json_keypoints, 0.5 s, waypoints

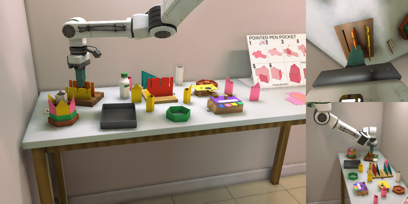R 923 -23 74, 0 1 -100, -44 90 1, 2. Base. Camera -3 646 443, 58 -72 -38, -77 -63 1
{"arm": {"points": [923.8, -24.0, 194.4, 928.0, -32.7, 74.3, 918.5, -13.4, 74.5]}, "base": [0.0, 0.0, 0.000]}

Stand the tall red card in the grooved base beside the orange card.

{"arm": {"points": [922.7, -23.9, 195.3, 931.0, -40.3, 75.3, 914.5, -7.0, 75.3]}, "base": [0.1, 0.0, 0.000]}
